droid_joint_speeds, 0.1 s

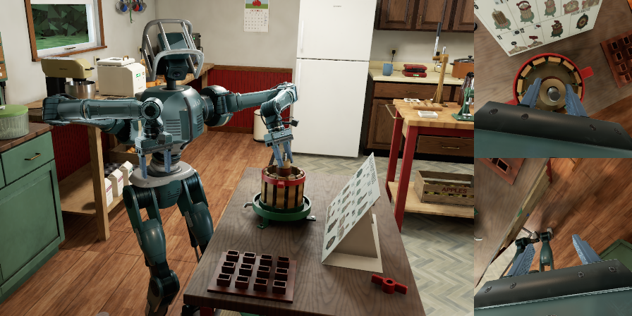R joints 141 66 -125 120 -67 91 -129, 364 -291 277, 1 1 -100, -5 -100 -1, 75. L joints 107 51 -100 116 -102 78 -112, 490 199 233, 42 1 -91, 3 -100 0, 45. Torso joints 411. Base. Camera 1507 -980 799, -70 63 -34, 67 74 2

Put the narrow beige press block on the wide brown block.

[0.00, -0.01, 0.00, 0.00, 0.00, 0.00, 0.00, 0.32, 0.01, 0.00, 0.02, -0.01, 0.03, 0.02, -0.02, 0.68, -0.001, 0.000, 0.000, 0.00]
